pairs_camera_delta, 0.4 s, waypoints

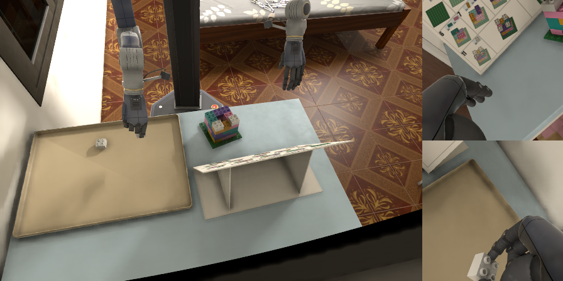R -245 -34 884, -24 58 78, 27 81 -52, 14, tips 15 26 124, 16 66 125, 6 44 64, -10 41 57, -22 41 52. L 285 -253 1018, -3 54 84, -3 -84 54, 96, tips 15 12 123, 21 -106 124, 4 -106 125, -12 -107 122, -28 -104 102. Base. Camera 836, 4 -55 -84

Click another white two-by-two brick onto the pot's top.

R: position x=+96 y=-40 z=+11 rotation rx=+0.3 ry=-1.4 rz=-2.4 grip=-14 thumb thumb_x=+4 thumb_y=+33 thumb_z=-13 index index_x=+4 index_y=-31 index_z=-14 middle middle_x=+0 middle_y=+1 middle_z=-1 ring ring_x=-1 ring_y=+2 ring_z=-1 little little_x=+0 little_y=+1 little_z=-1 | L: position x=+0 y=+0 z=+0 rotation rx=+0.0 ry=+0.1 rz=+0.0 thumb thumb_x=+0 thumb_y=+0 thumb_z=+0 index index_x=+0 index_y=+0 index_z=+0 middle middle_x=+0 middle_y=+0 middle_z=+0 ring ring_x=+0 ring_y=+0 ring_z=+0 | base forward=+0 left=+0 turn_left=+0.0
